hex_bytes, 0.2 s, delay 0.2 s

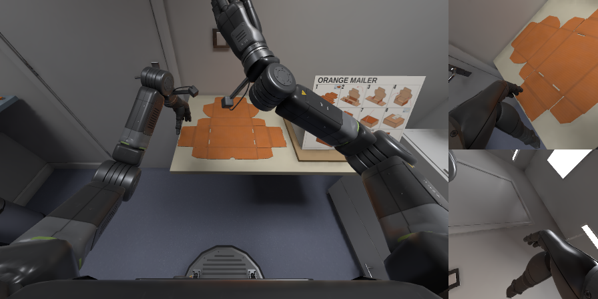R 19 99 496, 2 1 100, -65 -76 2, 96, tips 15 -12 123, 21 106 124, 4 106 125, -13 107 122, -28 104 102. L -170 445 504, -4 97 -24, -17 -25 -95, 96, tips 15 12 123, 21 -106 124, 4 -106 125, -13 -107 122, -28 -104 102. Base. Camera 1445, 0 77 64, 100 0 0

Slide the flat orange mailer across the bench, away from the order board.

666481B37C897EC905000800800800800800800800800800800800800800800800800800800800800800000800800800800800800800800800800800800800800800800800800
